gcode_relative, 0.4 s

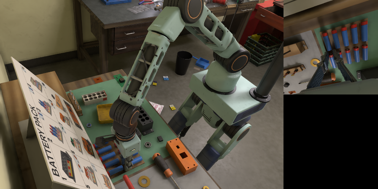R 532 84 33, -8 0 -100, -1 -100 0, 17. Base. Camera 790 469 795, -44 -60 -67, -85 51 11

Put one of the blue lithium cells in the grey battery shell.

G91 G1 X-17.7 Y-23.8 Z29.0 A-7.6 B-8.4 C-7.3 S9.4
